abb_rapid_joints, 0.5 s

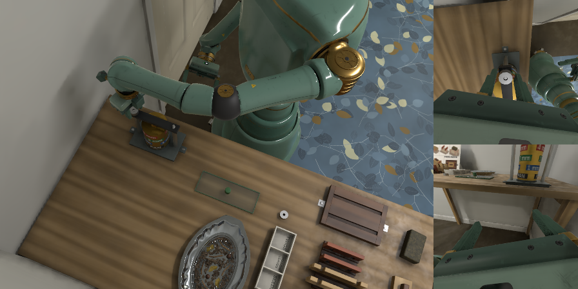R joints -26 13 -8 94 133 -51 52, 291 -111 768, 63 76 -13, 76 -59 26, 110. L joints 95 -5 -100 50 -114 97 -42, 563 -27 975, 0 0 -100, -92 -39 0, 37. Torso joints 355. Base. Camera 660 576 2083, -23 -32 -92, -88 47 6
T_ROB_R: MoveAbsJ [-25.9,13.0,-8.1,94.4,133.0,-50.9,52.3], vmax, fine, tool0;
T_ROB_R: g_MoveTo 110.0;
T_ROB_L: MoveAbsJ [95.3,-4.6,-100.5,50.0,-113.9,97.3,-42.3], vmax, fine, tool0;
T_ROB_L: g_MoveTo 37.2;
Set_torso [354.6];
Set_base [0.0,0.0,0.0];

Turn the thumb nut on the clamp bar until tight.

T_ROB_L: MoveAbsJ [93.5,-4.0,-96.5,50.5,-118.9,99.7,20.6], vmax, fine, tool0;
